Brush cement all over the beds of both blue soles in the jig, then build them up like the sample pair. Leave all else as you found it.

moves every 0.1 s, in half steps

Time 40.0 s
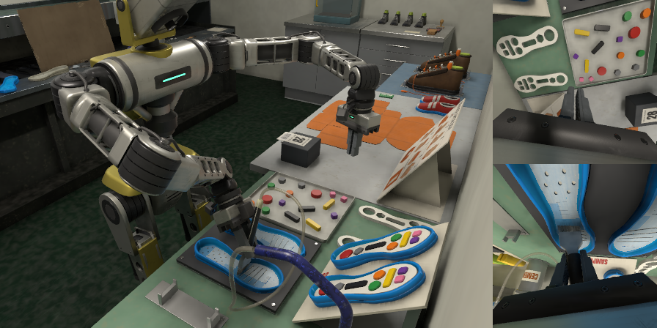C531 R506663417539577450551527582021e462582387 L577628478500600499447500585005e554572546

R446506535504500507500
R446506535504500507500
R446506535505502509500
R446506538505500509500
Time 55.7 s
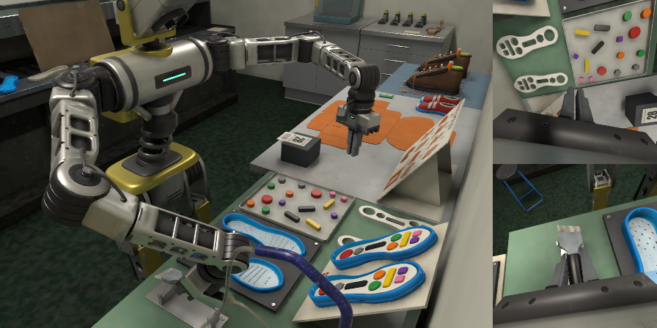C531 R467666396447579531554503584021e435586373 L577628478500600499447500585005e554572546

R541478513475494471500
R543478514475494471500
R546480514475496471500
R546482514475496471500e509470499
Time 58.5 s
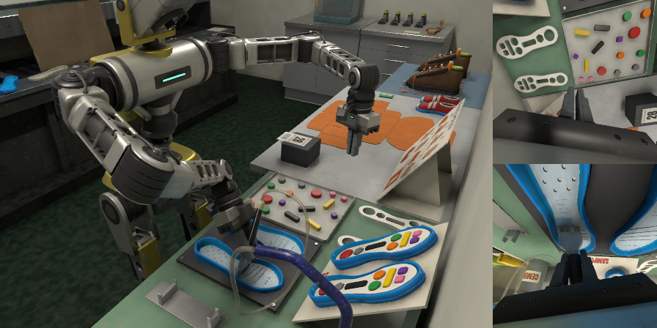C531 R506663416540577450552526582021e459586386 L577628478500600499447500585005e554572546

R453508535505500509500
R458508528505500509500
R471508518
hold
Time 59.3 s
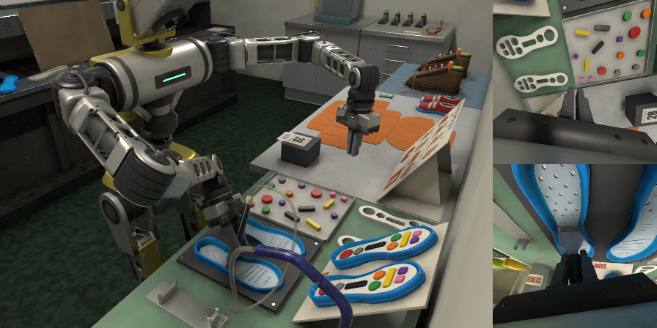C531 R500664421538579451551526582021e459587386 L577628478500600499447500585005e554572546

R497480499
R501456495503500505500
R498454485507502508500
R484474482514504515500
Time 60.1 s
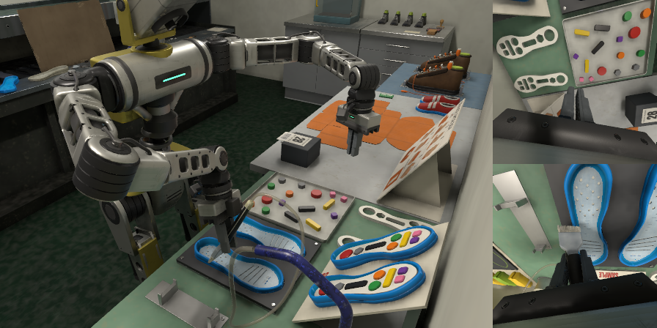C531 R492657414515594469549520585021e447577377 L577628478500600499447500585005e554572546

R459506475526506528500
R462504476526506528500
R464506480525506529500
R465506481524506528500
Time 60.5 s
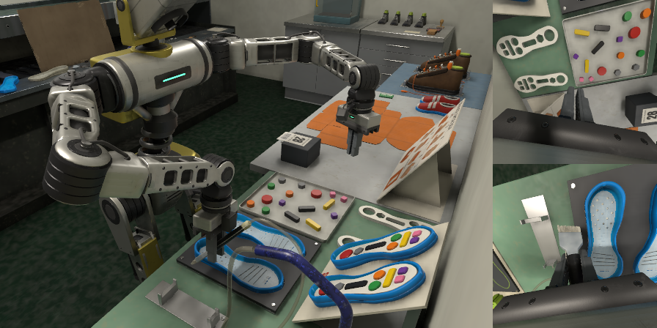C531 R484658409493599487549515586021e438576372 L577628478500600499447500585005e554572546

R466506483524506528500
R468508482525506529500
R466510478525506529500
R463512478525506529500
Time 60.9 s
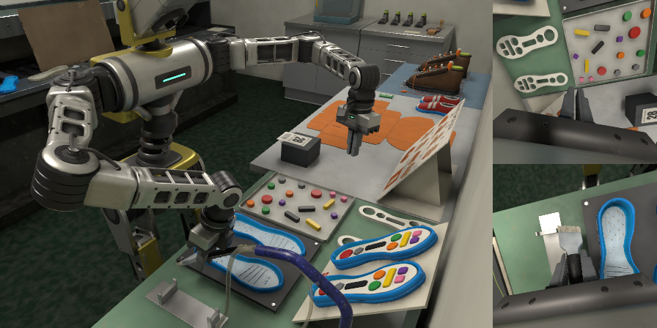C531 R476660405472596506551509586021e434577371 L577628478500600499447500585005e554572546

R462516476524506528500
R464518475524506528500
R464520475525504529500
R465522477525504529500
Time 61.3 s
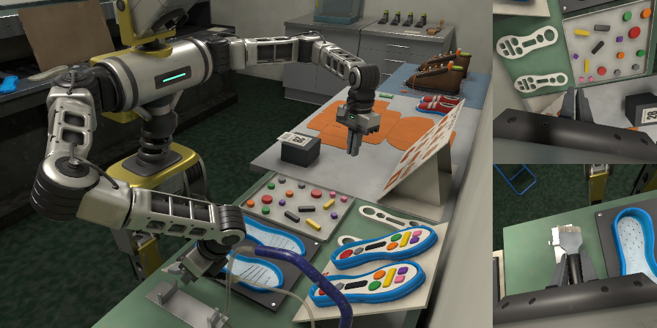C531 R469664400453585525553504585021e432582371 L577628478500600499447500585005e554572546

R469522479524506528500
R473520482523506526500
R479516485519504524500
R484512489513502518500
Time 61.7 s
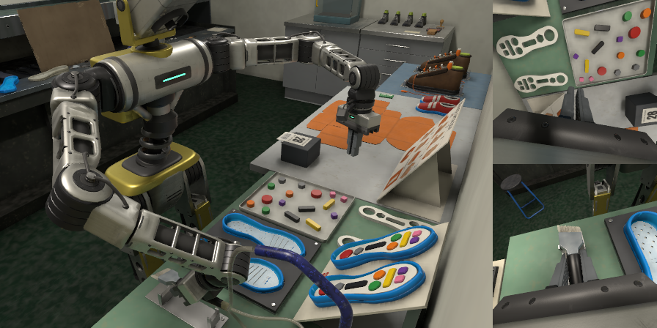C531 R463668396440570539556501583021e435589374 L577628478500600499447500585005e554572546

R491506494508502509500
R496502498
hold
hold
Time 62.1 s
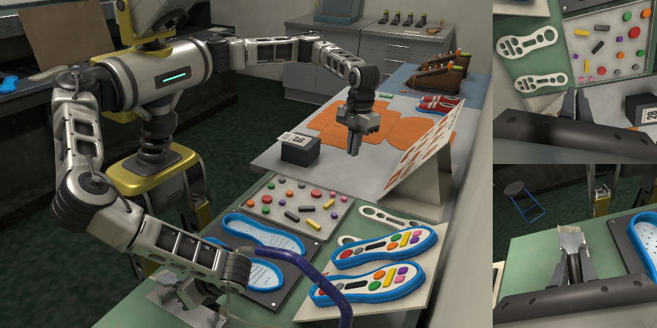C531 R462668395439567541556500583021e436591374 L577628478500600499447500585005e554572546

hold
hold
hold
hold
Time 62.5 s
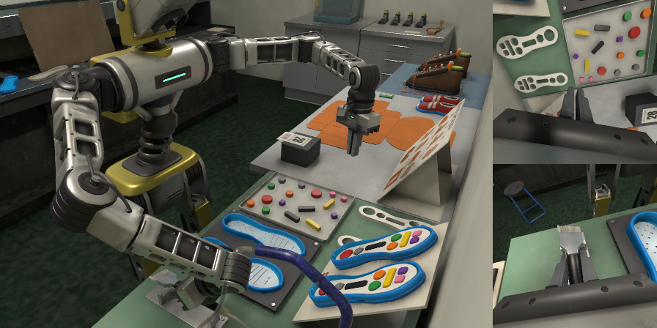C531 R462668395439567541556500583021e436591374 L577628478500600499447500585005e554572546

hold
hold
hold
hold
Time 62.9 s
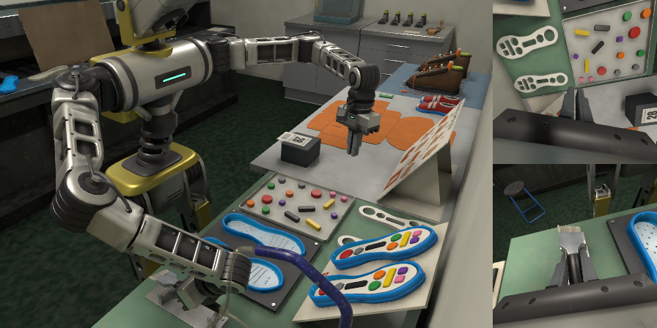C531 R462668395439567541556500583021e436591374 L577628478500600499447500585005e554572546

hold
hold
hold
hold
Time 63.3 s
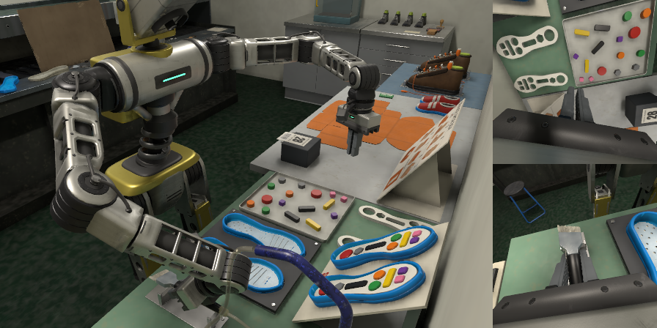C531 R462668395439567541556500583021e436591374 L577628478500600499447500585005e554572546

hold
R497514499500498500500 L512522500
R496526500 L526546496
R497528502 L537568496
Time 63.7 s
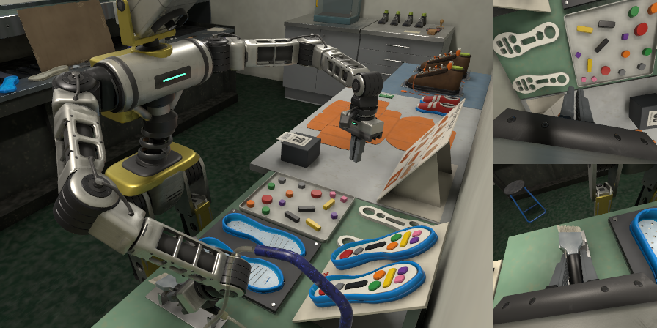C531 R462672395438567541555500583021e437592375 L581635477500600499447500585005e554573545

R500520500 L544578495
R500518500 L546584495
R500516500 L546586495502500499500e503530458
L545586496e501530455
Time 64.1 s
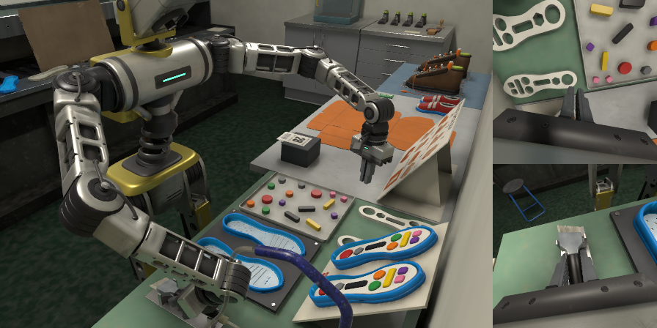C531 R462675396438567541555500583021e438595376 L590653476499600501447499585005e555580538

R500502500498500501529 L539582495
L528570497
R500498500500500500500 L515552498
R500478500 L507526500
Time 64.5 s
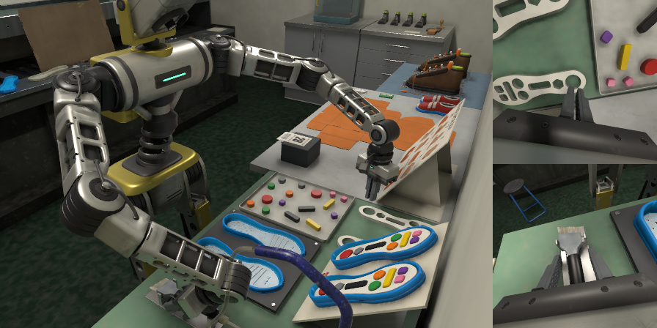C531 R462675396438567541555501583050e438595377 L595666476499600501447499585005e554587530

R500456500
R499440498
R495440496499500498500e477458481
R492452491495500491500e471456480
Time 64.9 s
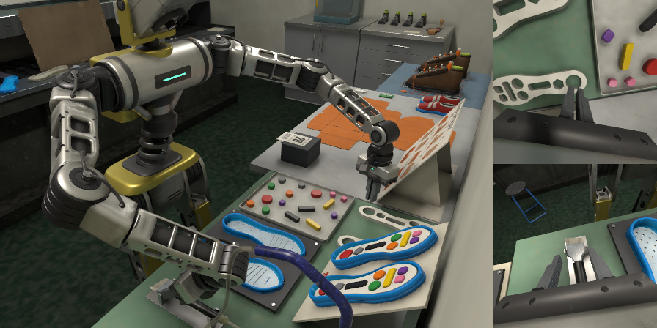C531 R461663395439569540555501583050e434588373 L596667476500600500447500585005e554588530

R489466486490500483500e457460479
R484474482484500477500
R481476476482500474500
R479476473482500474500
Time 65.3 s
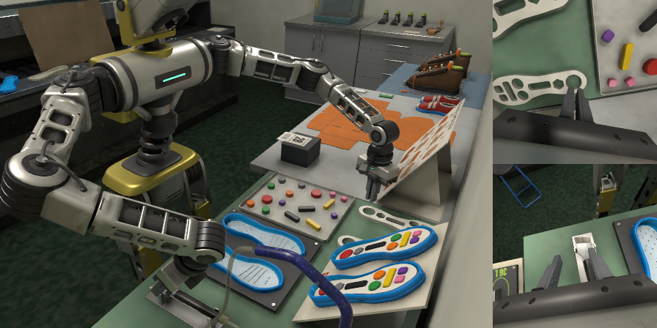C531 R458657391453582531555501583050e422579369 L596666476500600500447500585005e554588530

R481476472483500473500
R482474474482500471500
R481474476482500474500
R486478480485500479500
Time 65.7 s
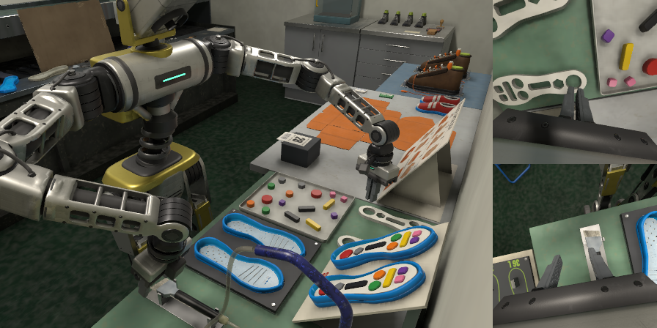C531 R454652385470594519555501583050e405574368 L596666476500600500447500585005e554588530

R491486485491500485500
R495492491496500493500
hold
R500500500500500500500
hold
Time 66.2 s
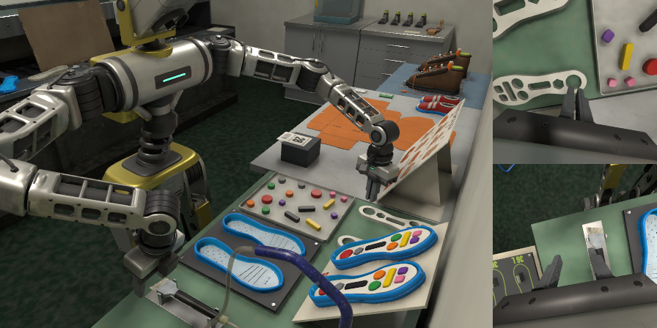C531 R453651384475596516555500583050e399573369 L596666476500600500447500585005e554588530

L499504498
L500520496
L501536495499500498500
L501538495
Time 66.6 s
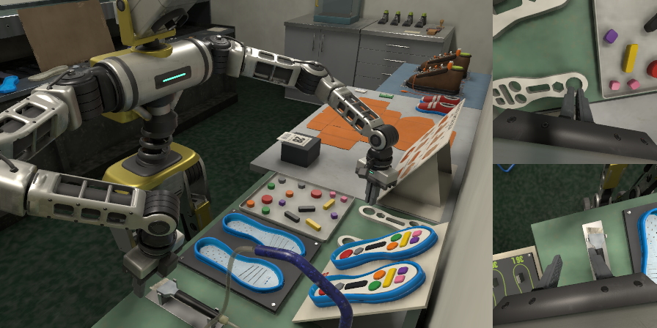C531 R453651384475596516556500583050e399573369 L596670475500600500447500585005e553590528

L500530496
L499524498
L500522500
L500524500
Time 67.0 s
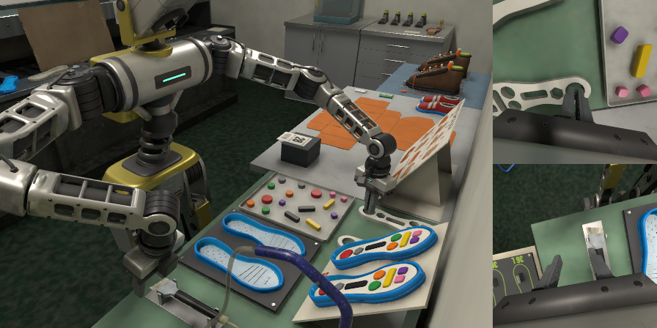C531 R453651384475596516555500583050e399573369 L596676475500600500447500585005e552593526

L500522500
L500512500
L500504500500500500512
hold
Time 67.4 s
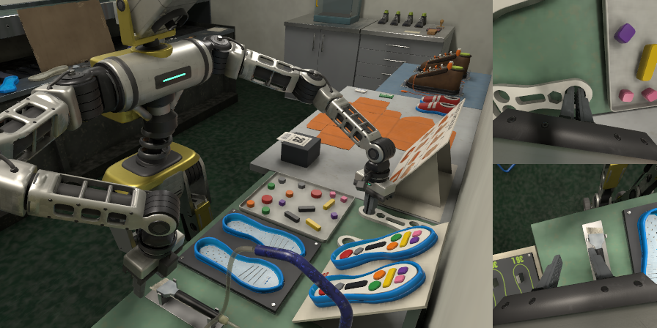C531 R453651384475596516555500583050e399573369 L596679475501600500447500585013e552595524

hold
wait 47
L500496500
L500478500
L498456501
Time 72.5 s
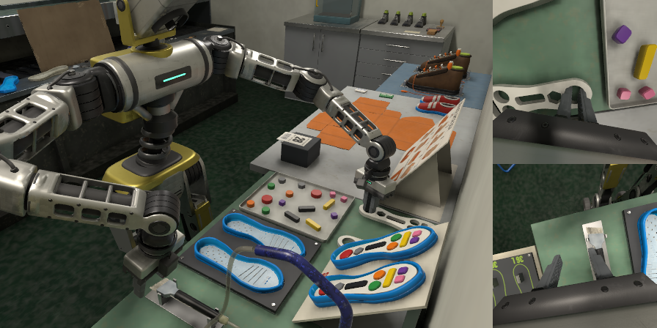C531 R453651384475596516555500583050e399573369 L596676475500600500447500585013e552594525

L484440508e511458542
L465434519
L437454531
L415478542
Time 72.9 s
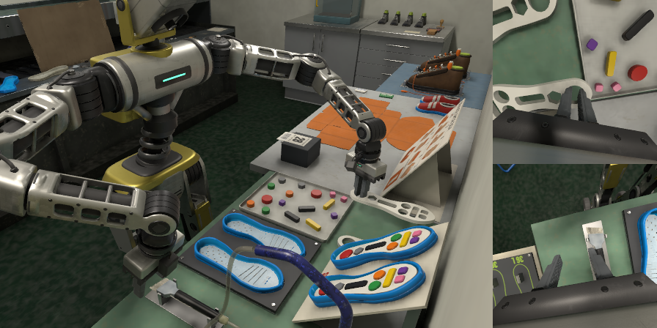C531 R453651384475596516556500583050e399573369 L586665479501600500447500585013e554586537

L403494545
L399498542
L395502531e487488552
L393502516
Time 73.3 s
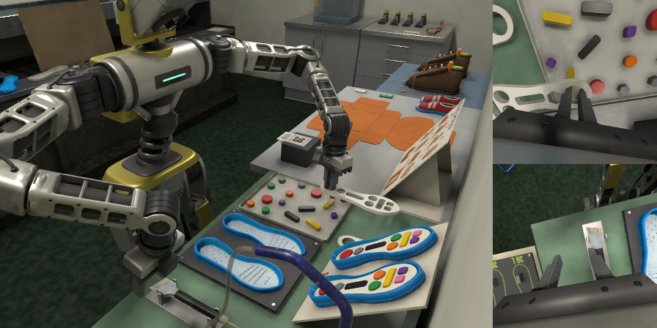C531 R453651384475596516556500583050e399573369 L564665487501600500447501585013e551584553

L394500494
L396500474
L400502455501498502500
L408502441
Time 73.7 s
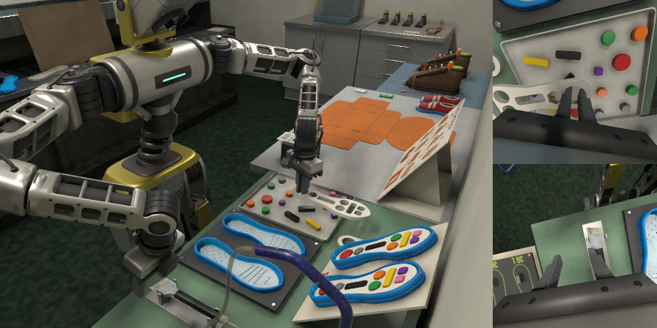C531 R453651384475596516555500583050e399573369 L543665481501600500446500584013e551586550

L413500433e513522425
L414500431e509522415
L415498430498498501500e502522407
L415500432
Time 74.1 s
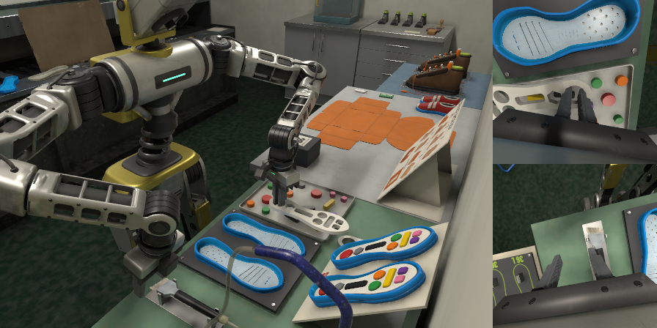C531 R453651384475596516555500583050e399573369 L524665466500600500446500584013e553591532

L415500432
L415500432500498500500
L416500431e472524400
L416500431e466518401
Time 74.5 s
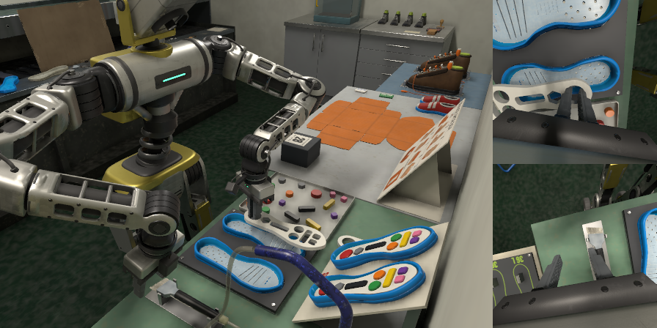C531 R453651384475596516555500583050e399573369 L506665452500600501445500583013e549597511

L415500432e458520406
L419500435e452520412
L432500445e455514429
L450498460499498498500e465508449
